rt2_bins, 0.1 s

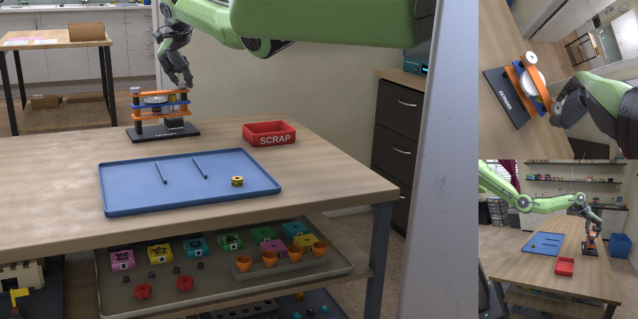R 643 -496 990, -17 -35 -92, 96 -28 -7, 19, tips 14 23 124, 16 71 125, 6 43 73, -10 40 65. Base. Camera -135 445 1245, 51 -78 -36, -84 -54 -1

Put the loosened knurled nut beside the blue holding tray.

0 128 127 128 140 118 100 201 128 128 128 128 128 128 128 128 128 128 128 128 128 128 128
